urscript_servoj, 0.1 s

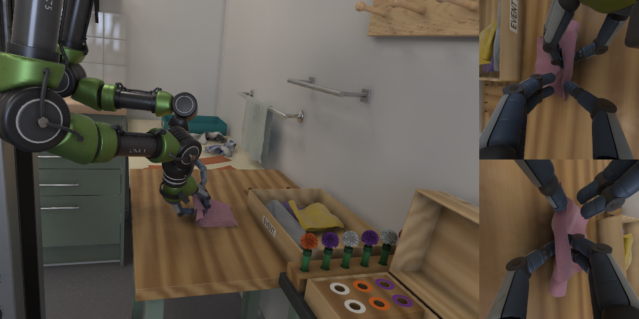R joints -37 -17 97 18 -73 14, 356 31 24, 56 44 -70, 77 2 63, 0, tips 0 -7 143, 12 9 145, -12 9 145. L joints -11 -21 110 21 -98 -1, 349 85 65, 43 -40 -81, -88 0 -47, 13, tips 0 16 145, 12 -14 147, -12 -15 147. Torso joints 728. Camera 199 -919 455, 25 93 -28, 97 -23 10
servoj([-0.6431, -0.2995, 1.7007, 0.3224, -1.2699, 0.2520]) # right
rq_move(255) # right
set_thumb([0.000, -0.007, 0.143]) # right
set_index([0.012, 0.009, 0.145]) # right
set_middle([-0.012, 0.009, 0.145]) # right
servoj([-0.1924, -0.3725, 1.9138, 0.3611, -1.7187, -0.0228]) # left
rq_move(228) # left
set_thumb([0.000, 0.016, 0.145]) # left
set_index([0.012, -0.014, 0.147]) # left
set_middle([-0.012, -0.015, 0.147]) # left
set_torso([0.728])

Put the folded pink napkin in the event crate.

set_thumb([0.000, 0.004, 0.138]) # right
set_index([0.012, 0.000, 0.142]) # right
set_middle([-0.012, -0.001, 0.142]) # right
servoj([-0.1744, -0.3780, 1.9328, 0.3587, -1.7378, -0.0351]) # left
rq_move(218) # left
set_thumb([0.000, 0.018, 0.145]) # left
set_index([0.012, -0.018, 0.147]) # left
set_middle([-0.012, -0.017, 0.146]) # left
